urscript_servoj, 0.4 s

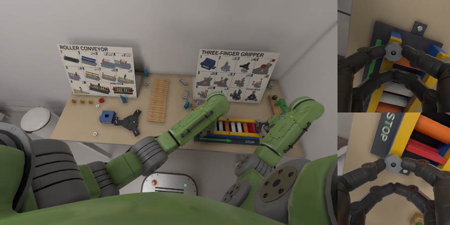R joints 41 -5 43 69 129 136 64, 398 -474 76, 0 1 -100, 92 40 1, 17, tips 18 -16 146, 18 16 146, -18 5 142, -18 -5 142. L joints -48 1 54 43 42 -122 -72, 395 -154 76, 0 0 -100, 96 29 0, 17, tips 19 16 146, 18 -17 146, -18 -5 142, -18 5 142. Torso joints 745. Base. Camera 98 2 793, 47 4 -88, 8 -100 0
servoj([0.7199, -0.0914, 0.7558, 1.2052, 2.2514, 2.3819, 1.1195]) # right
rq_move(222) # right
set_thumb([0.018, -0.016, 0.146]) # right
set_index([0.018, 0.016, 0.146]) # right
set_middle([-0.018, 0.005, 0.142]) # right
set_ring([-0.018, -0.005, 0.142]) # right
servoj([-0.8417, 0.0214, 0.9439, 0.7590, 0.7361, -2.1359, -1.2628]) # left
rq_move(221) # left
set_thumb([0.019, 0.016, 0.146]) # left
set_index([0.018, -0.017, 0.146]) # left
set_middle([-0.018, -0.005, 0.142]) # left
set_ring([-0.018, 0.005, 0.142]) # left
set_torso([0.745])
set_base([0.000, 0.000, 0.0000])

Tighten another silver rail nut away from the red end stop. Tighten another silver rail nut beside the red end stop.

servoj([0.7206, -0.0901, 0.7524, 1.2068, 2.2493, 2.3827, 1.1422]) # right
rq_move(251) # right
set_thumb([0.018, 0.009, 0.133]) # right
set_index([0.018, -0.020, 0.125]) # right
set_middle([-0.018, -0.019, 0.127]) # right
set_ring([-0.018, 0.019, 0.127]) # right
servoj([-0.8533, 0.0103, 0.9215, 0.8095, 0.7531, -2.1638, -1.5796]) # left
rq_move(251) # left
set_thumb([0.018, -0.010, 0.132]) # left
set_index([0.018, 0.020, 0.125]) # left
set_middle([-0.018, 0.020, 0.126]) # left
set_ring([-0.018, -0.021, 0.126]) # left
